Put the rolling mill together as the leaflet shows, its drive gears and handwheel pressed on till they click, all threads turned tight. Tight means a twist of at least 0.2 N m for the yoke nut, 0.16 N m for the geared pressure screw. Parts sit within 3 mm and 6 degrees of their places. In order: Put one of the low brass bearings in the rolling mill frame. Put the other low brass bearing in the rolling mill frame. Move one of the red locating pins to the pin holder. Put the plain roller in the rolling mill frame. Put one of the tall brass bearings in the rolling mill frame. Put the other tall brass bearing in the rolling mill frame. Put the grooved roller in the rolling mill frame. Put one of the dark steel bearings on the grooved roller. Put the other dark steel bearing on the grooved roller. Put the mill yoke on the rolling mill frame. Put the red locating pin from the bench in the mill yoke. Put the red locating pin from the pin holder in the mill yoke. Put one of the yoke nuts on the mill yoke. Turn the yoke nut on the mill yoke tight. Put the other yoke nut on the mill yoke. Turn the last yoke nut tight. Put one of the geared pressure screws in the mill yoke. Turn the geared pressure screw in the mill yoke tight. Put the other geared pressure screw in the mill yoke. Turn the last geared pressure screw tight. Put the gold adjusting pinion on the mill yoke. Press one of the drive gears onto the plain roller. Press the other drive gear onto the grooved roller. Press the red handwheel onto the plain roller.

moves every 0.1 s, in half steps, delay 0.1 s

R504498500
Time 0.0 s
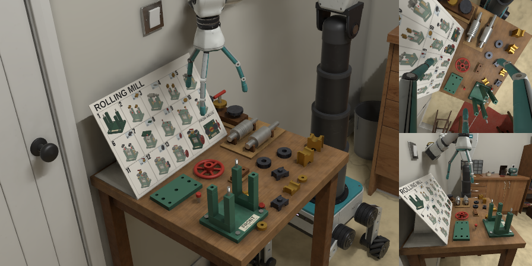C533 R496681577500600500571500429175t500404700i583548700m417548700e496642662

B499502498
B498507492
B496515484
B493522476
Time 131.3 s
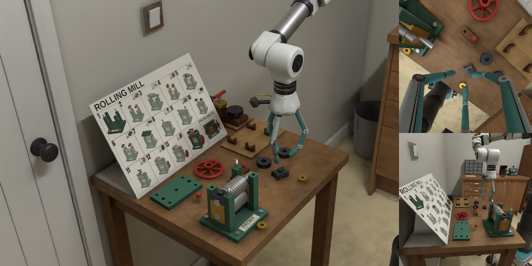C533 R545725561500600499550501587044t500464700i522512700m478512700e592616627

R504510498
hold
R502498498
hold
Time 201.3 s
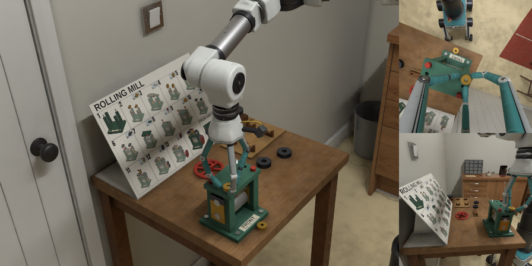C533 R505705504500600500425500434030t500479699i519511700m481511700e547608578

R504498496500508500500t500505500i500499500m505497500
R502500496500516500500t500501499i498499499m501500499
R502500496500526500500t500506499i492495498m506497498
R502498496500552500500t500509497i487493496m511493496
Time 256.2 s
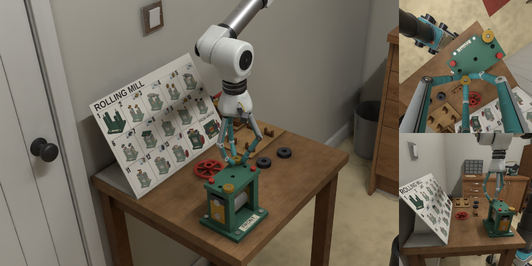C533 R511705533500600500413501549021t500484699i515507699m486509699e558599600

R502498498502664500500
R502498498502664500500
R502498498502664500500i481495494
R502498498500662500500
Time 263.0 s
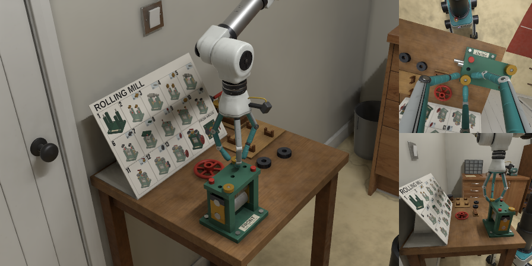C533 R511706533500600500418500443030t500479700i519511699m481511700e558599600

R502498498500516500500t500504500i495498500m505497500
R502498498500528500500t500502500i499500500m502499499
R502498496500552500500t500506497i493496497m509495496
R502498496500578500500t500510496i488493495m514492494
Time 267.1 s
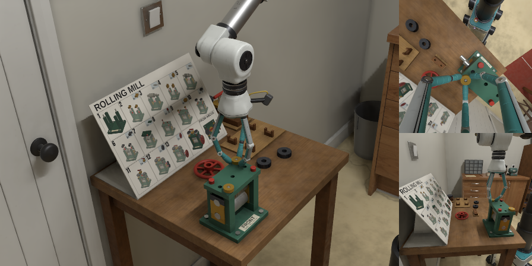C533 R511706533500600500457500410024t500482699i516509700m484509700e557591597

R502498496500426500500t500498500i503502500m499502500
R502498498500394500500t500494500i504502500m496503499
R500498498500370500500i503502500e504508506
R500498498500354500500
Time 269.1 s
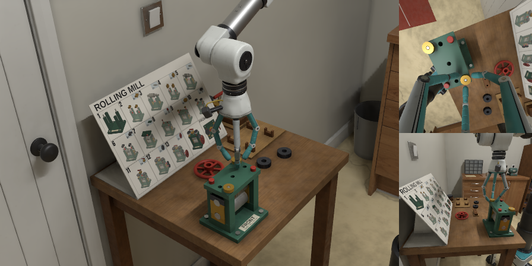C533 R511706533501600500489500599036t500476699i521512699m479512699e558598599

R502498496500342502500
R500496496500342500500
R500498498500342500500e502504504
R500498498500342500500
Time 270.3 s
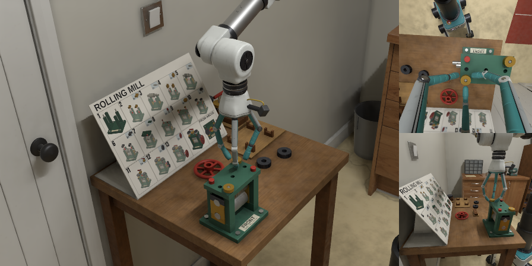C533 R511706533500600500408500460036t500476699i521512699m479512699e559600600

hold
Rt500502500i498499500m501499500
R500498498500502500500t500508500i493496500m506496500
R500498498500506500500t500501500i498499500m501499500
R500498498500508500500t500505498i493496498m507496498
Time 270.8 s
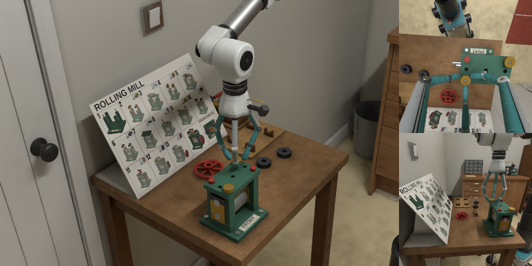C533 R511706533500600499408500460026t500481699i516509699m483510699e559600600

R500498498500516500500t500503500i497499500m502499500
R500498498500526500500t500503501i497498501m503499501
R502498498502552500500t500499501i498499500m501499500e498494498
R502498498502578500500t500504498i491495497m508495497
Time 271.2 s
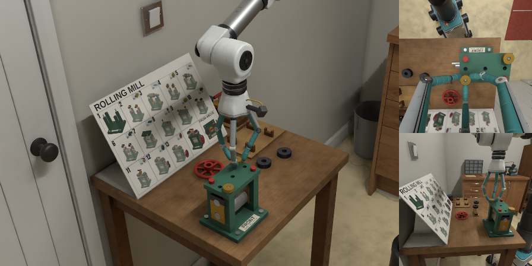C533 R511706533500600499404500473024t500481700i516509700m484509700e558600600

R502498496502604500500t500510496i485492494m513492495
R500498498500622500500t500507497i488495495m509494496
R500498498500634500500i488498496e500498502
R502498498500638500500
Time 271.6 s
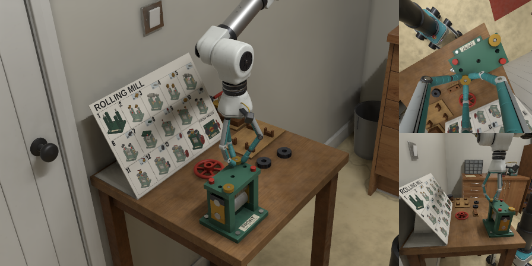C533 R511706533500600500405500532021t500483698i515506699m486509698e558599600

R502498498500640500500m508493497
R502498498500640500500t500507498i486498495m510492496
R502498498500642500500t500505499i488499496m508493497
R502498498500642500500m508493497
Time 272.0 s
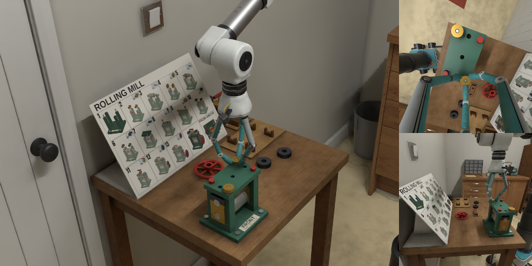C533 R511706533500600500453501588021t500483698i515507699m485509698e558599600

R502498498502642500500t500507498i486498496m510492496
R502498498502640500500t500509497i484497495m512491495
R502498498500640500500t500510497i483496494m514490495
R504498498500636500500i483496494
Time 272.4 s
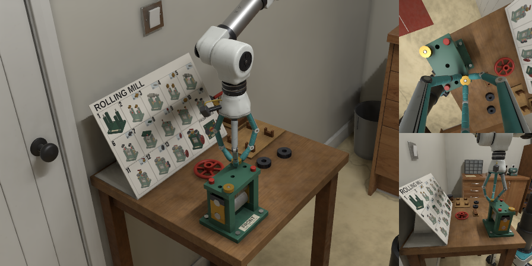C533 R511706533500600500517500598021t500483698i514507699m485508698e558599600

R504498498500610500500t500507498i486497496m512492496
R504498496500580500500t500505499i488499497m509493497
R502498496500546500500t500507498i486499496m511492496
Rt500508497i484497495m513491495
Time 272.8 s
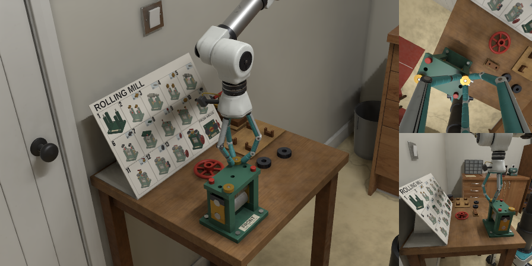C533 R511706533500600500570500572021t500483698i514507699m485508699e558599600

Rt500510497i483496494m514490494
Rm515490494
hold
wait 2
R504496496500508500500t500515495i475492490m522486490
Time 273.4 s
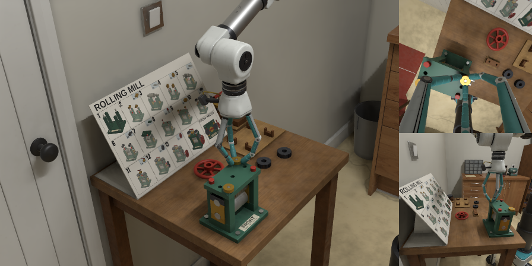C533 R511706533500600499572500569021t500483698i514507699m485508698e558599600

R504496494500520500500t500517494i473491489m524485489
R504496494500546500500m525485489
R504496494502568500500
R505496492502582500500
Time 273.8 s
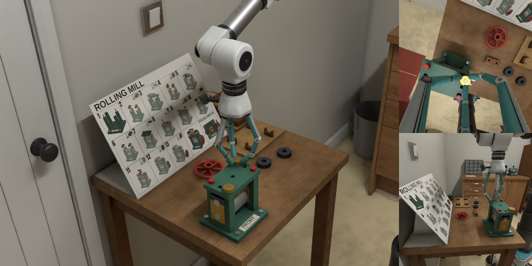C533 R511706533500600499581500558020t500484698i514507698m485508698e558599600

R505496492500582500500i472491489m524484489
R502496494500578500500
R502496494500572500500
R503496492500570500500
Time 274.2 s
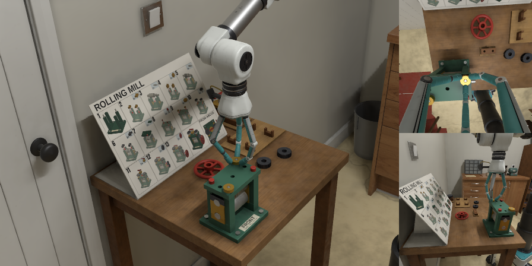C533 R511706533500600500598500519020t500484698i514507698m485509698e558599600

R503496492500568500500
R503496492500568500500i471493488
R500496494500568500500
R500496494500568500500
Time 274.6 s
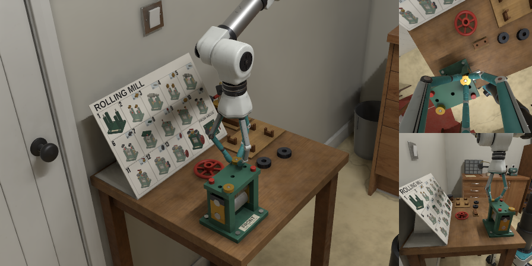C533 R511706533500600500599500483020t500484697i515506698m486510698e558600600

R500496494500568500500i470495488m522481489
R500496494500568500500i469497488m521479489
R500496494500568500500
R500496494500568500500i468499489m520477489
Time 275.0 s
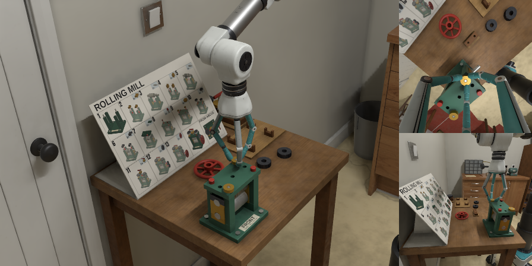C533 R511706533500600500589500454019t500485697i515504698m487511698e558600600

R500496494500566500500
R499496492500556500500t500515495i467501488m519475488
R499496492500544500500i467503489m518474489
R499496492500532500500i467505489m517472489e489448481
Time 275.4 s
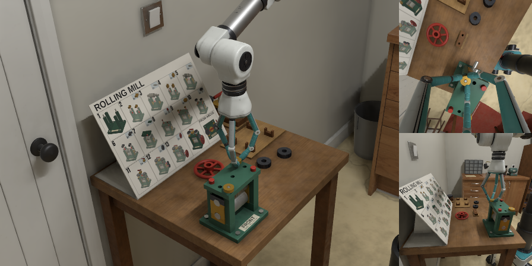C533 R511706533501600500566500425020t500485697i515503698m488513698e558600600

R500498496500496500500
Rm516471489
R500498496
Rt501515495m516470488
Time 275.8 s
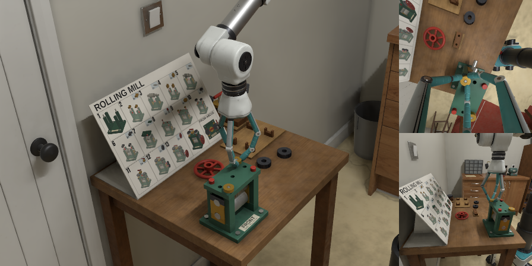C533 R511706533501600500564500423019t500484697i515503698m487512698e557594597

hold
Rt500512496i478497492m517482491
Rt500504499i492501498m505492498
Rt500499500i500501500m500501500
Rt500499500i501502500m499500500
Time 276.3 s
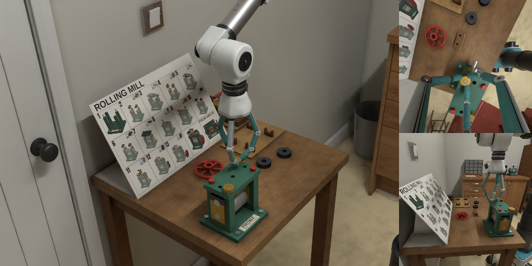C533 R511706533501600500566499425021t500484698i515502698m487512698e557594597

Rt500498500i501502500m498500500
Rt500498500i501502500m497500500
Rt500497500i501502500m497501500
Rt500499500i500502500
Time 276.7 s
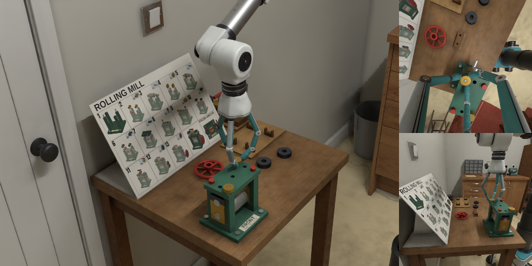C533 R511706533501600500566500424027t500481698i518504699m484513699e557594597

Rt500501500
hold
hold
R502474498t500493500i506505500m495502500e516540527
R502454506500498500500t500486501i511510500m489504500
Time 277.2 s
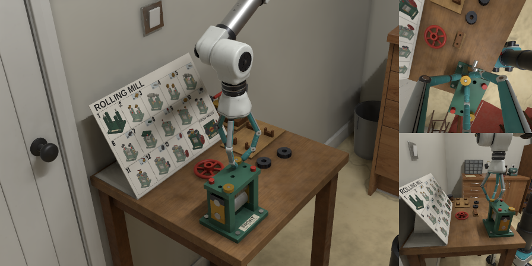C533 R511706533501600500566500425031t500480698i520507699m482515699e557595598

R503454548500492500500t500482502i514512501m485506501
R503470598500484500500m489504501
R507494637500474500500t500494501
R507512659500466500500t500498500i502502500m498500500
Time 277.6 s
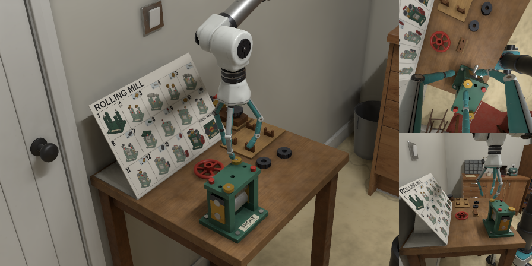C533 R511700544501600500571499429064t500462700i533518700m467520700e565597608

R509524667500458500500
R508530669502452500500m499500500e585512574
R508530669502446500500
R506530669502442502500
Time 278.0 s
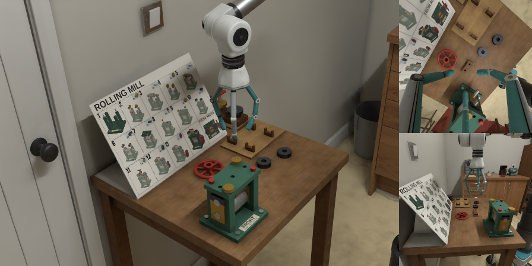C533 R512705571501600500586499448066t500461700i534520700m466520700e578599620

R506530669500440502500
R508530671500440502500
R508530671502440500500
R508530669502442500500
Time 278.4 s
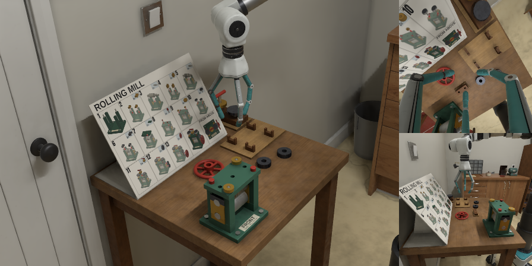C533 R513710598500600499598500478066t500461700i534520700m466520700e590603627

R506530669502444502500e541524521
R508530669502450502500e535526516
R507528663502456502500e525528510
R510526651502464500500e512530503
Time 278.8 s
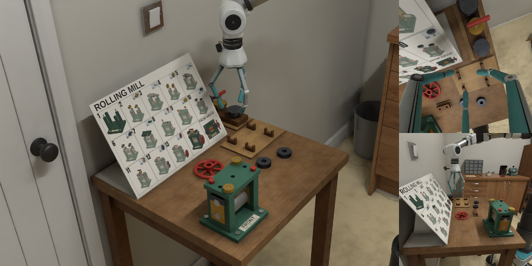C533 R514715624500600500600500506066t500461700i534520700m466520700e596606630

R506520621502474502500e504526500
R506514589502484502500
R504506552
R504502528502496500500
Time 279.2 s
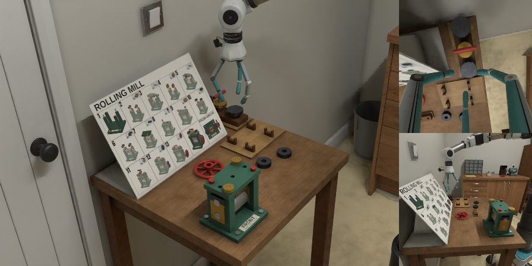C533 R514718641500600500599500517066t500461700i534520700m466520700e596609630

hold
R502498504
hold
hold
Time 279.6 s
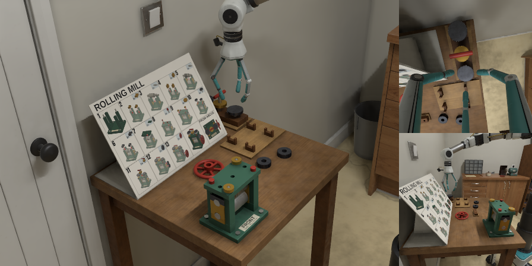C533 R515719643500600500598500518066t500461700i534520700m466520700e596610630

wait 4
R502496494
hold
hold
hold
R500526496
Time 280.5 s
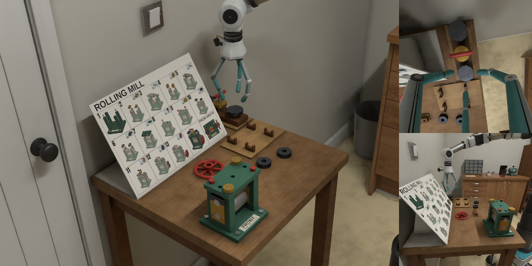C533 R515718643500600500598500518066t500461700i534520700m466520700e596610630

R500556494
R502578494498500500500
R502576496
R502554498
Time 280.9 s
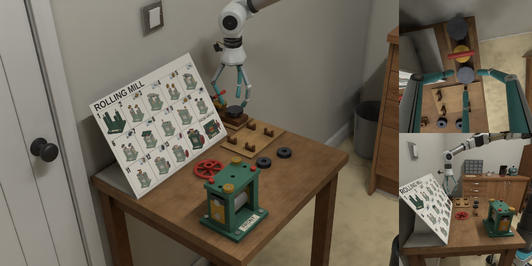C533 R514727642500600500598500518066t500461700i534520700m466520700e594615628

R502528496
hold
hold
hold
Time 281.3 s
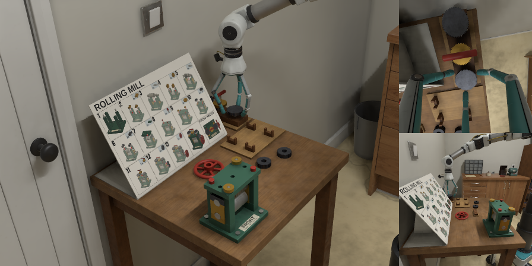C533 R514732642500600499598500518066t500461700i534520700m466520700e593618627

hold
Rt500506500i495497500m505497500
Rt500511500i490494500m510494500
Rt500512500i490494500m510494500
Rt500503499i496498499m504498499
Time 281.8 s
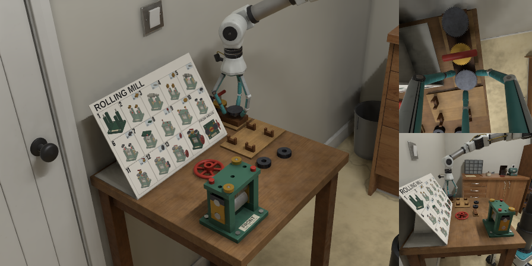C533 R514732643500600499598500518055t500467700i530517700m471517700e593618627

Rt500507498i489494497m511494497
Rt500513496i481489494m519489494
Rt500515496i479488494m520488494
hold
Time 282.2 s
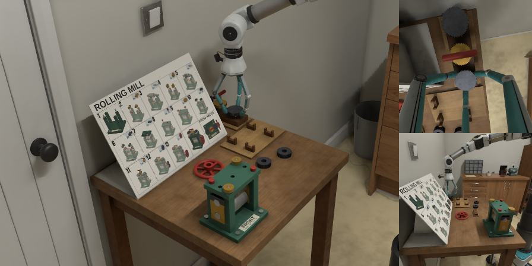C533 R514733643500600499598500518050t500470699i528516699m473516699e593618627

Rm520488494
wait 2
R502472496
R503448490500498500500
R503424462500482502500
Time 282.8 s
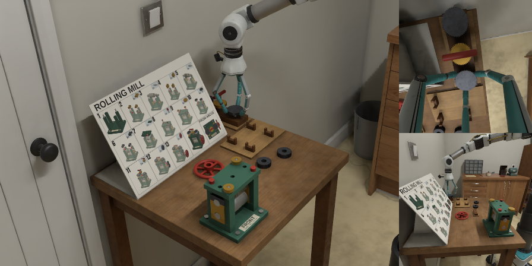C533 R515730642500600499598500518050t500470699i527516699m473516699e594616628

R503412424500460502500
R504418384500430500500
R504428360502406500500e504456506
R504442350502386500500e490462499
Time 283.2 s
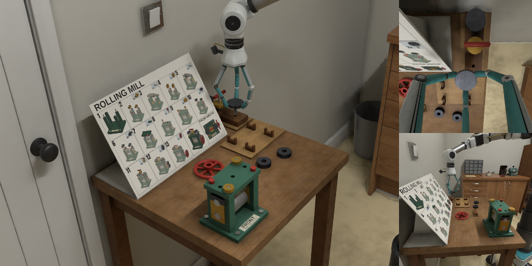C533 R515718628499600500589501547050t500470699i528516699m473516699e597608631

R504450352500374500500e484472495
R506456358500368498500
R505458366500366498500
R505460372500364498500
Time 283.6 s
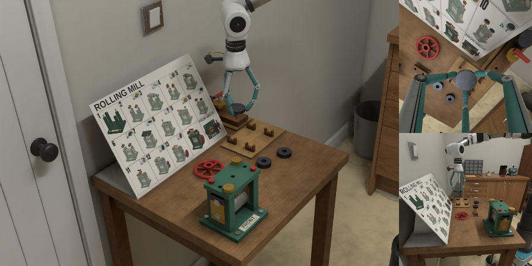C533 R515711606500600500538500592050t500470699i527516699m473516699e594604630

R504462378500364500500
R504462382498364500500e469488484
R504462382498364500500e461482479
R504464382500364500500
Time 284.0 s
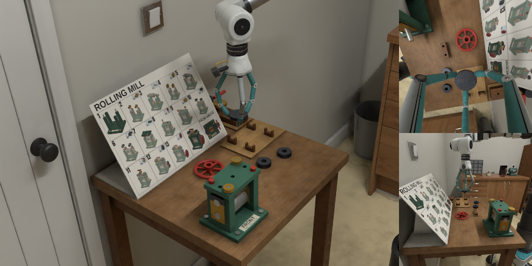C533 R515706588499600500466500594050t500470699i527516699m473516699e589602627

R504464382500364500500
R504464380500364500500
R504462378500364500500
R505460372500364500500
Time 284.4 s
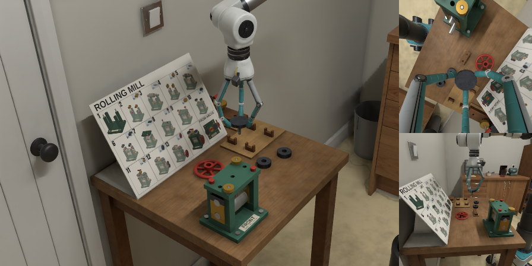C533 R515702572500600500417500555050t500470699i527516699m473516699e583600624

R503458366500364500500e439480452
R506456356500368500500
R505456346500372500500i479489494
R505462344500390500500
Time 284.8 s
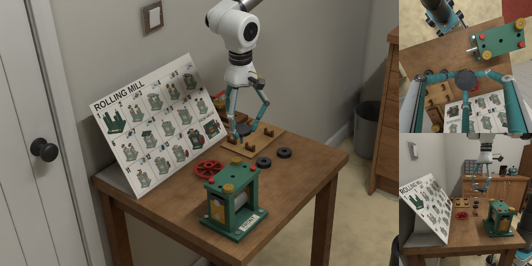C533 R515695548500600500403500477050t500470699i527516699m473516699e570596613

R506472354500410500500
R505496392500440500500
R504516436500466500500
R502522472
